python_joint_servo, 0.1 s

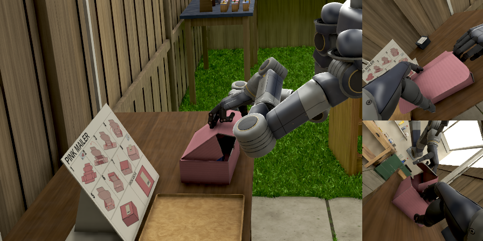R joints 64 24 -49 78 98 -93 -101, 453 -176 851, 32 63 -71, -3 75 66, 50, tips 15 15 124, 21 79 125, 4 79 125, -13 80 122, -28 82 109. L joints 16 65 -84 117 23 -102 79, 422 -8 936, 14 -1 -99, -99 10 -14, 96, tips 15 11 124, 24 -103 125, 6 -105 125, -10 -41 66, -21 -39 59. Torso joints 544. Base. Camera 303 1637 1595, 16 -92 -36, -99 -14 -7
right.servo_j([1.111, 0.426, -0.849, 1.360, 1.718, -1.622, -1.769])
right.gripper.move(0.050)
right.move_thumb(0.015, 0.015, 0.124)
right.move_index(0.021, 0.079, 0.125)
right.move_middle(0.004, 0.079, 0.125)
right.move_ring(-0.013, 0.080, 0.122)
right.move_little(-0.028, 0.082, 0.109)
left.servo_j([0.273, 1.129, -1.462, 2.041, 0.404, -1.786, 1.382])
left.gripper.move(0.096)
left.move_thumb(0.015, 0.011, 0.124)
left.move_index(0.024, -0.103, 0.125)
left.move_middle(0.006, -0.105, 0.125)
left.move_ring(-0.010, -0.041, 0.066)
left.move_little(-0.021, -0.039, 0.059)
torso.move(0.544)
base.move(0.000, 0.000, 0.000)

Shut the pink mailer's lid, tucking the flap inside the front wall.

right.servo_j([1.109, 0.428, -0.856, 1.355, 1.695, -1.619, -1.776])
right.gripper.move(0.035)
right.move_thumb(0.015, 0.014, 0.124)
right.move_index(0.021, 0.057, 0.121)
left.servo_j([0.292, 1.108, -1.555, 2.042, 0.270, -1.738, 1.418])
left.gripper.move(0.095)
left.move_thumb(0.015, 0.007, 0.125)
left.move_index(0.024, -0.104, 0.125)
left.move_middle(0.006, -0.101, 0.125)
